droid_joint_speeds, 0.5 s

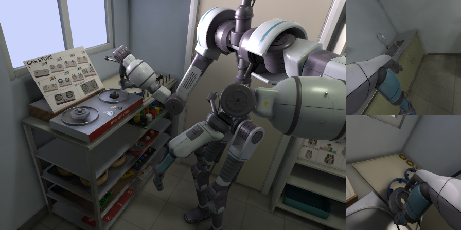R joints 27 8 40 112 -46 -115 58, 399 -654 129, 1 0 -100, -55 -83 -1, 59, tips 20 4 154, 21 112 154, 9 56 78. L joints 69 92 -64 131 61 -58 48, 520 422 292, 0 0 -100, -100 0 0, 119, tips 22 14 152, 30 -130 154, 6 -130 154. Torso joints 552. Base. Camera 776 829 755, -40 -77 -50, -90 42 7

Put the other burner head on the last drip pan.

[0.49, -0.29, 0.21, -0.24, -0.74, 0.00, 0.30, 0.63, 0.000, 0.000, 0.000, 0.000, 0.000, 0.000, 0.000, 0.000, 0.000, 0.00, 0.00, 0.00, 0.00, 0.00, 0.00, 0.00, 0.00, 0.000, 0.000, 0.000, 0.000, 0.000, 0.000, 0.000, 0.000, 0.000, 0.000, 0.000, 0.000, 0.000]
